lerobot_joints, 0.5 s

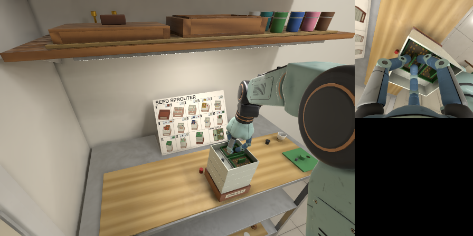R joints 21 12 96 6 59 155, 451 -160 196, 7 1 -100, -100 -3 -7, 16, tips 0 -16 146, 13 8 146, -13 8 146. Torso joints 235. Base. Head -16 34. Camera 60 186 662, 80 -23 -56, -28 -96 0
{"j1.pos": 20.8, "j2.pos": 12.2, "j3.pos": 96.5, "j4.pos": 6.1, "j5.pos": 58.9, "j6.pos": 155.0, "grip.pos": 11, "thumb_x.pos": 0.0, "thumb_y.pos": -16.4, "thumb_z.pos": 146.4, "index_x.pos": 13.1, "index_y.pos": 8.2, "index_z.pos": 145.9, "middle_x.pos": -13.3, "middle_y.pos": 8.1, "middle_z.pos": 145.9, "t1.pos": 235.4, "forward.pos": 0.0, "left.pos": 0.0, "turn_left.pos": 0.0, "pan.pos": -16.0, "tilt.pos": 34.1}

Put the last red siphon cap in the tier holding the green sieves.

{"j1.pos": 20.9, "j2.pos": 11.3, "j3.pos": 95.2, "j4.pos": 6.0, "j5.pos": 61.1, "j6.pos": 155.1, "grip.pos": 12, "thumb_x.pos": 0.0, "thumb_y.pos": -16.0, "thumb_z.pos": 146.4, "index_x.pos": 13.2, "index_y.pos": 8.2, "index_z.pos": 146.1, "middle_x.pos": -13.5, "middle_y.pos": 8.1, "middle_z.pos": 146.1, "t1.pos": 235.4, "forward.pos": 0.0, "left.pos": -0.2, "turn_left.pos": 0.0, "pan.pos": -16.0, "tilt.pos": 34.1}
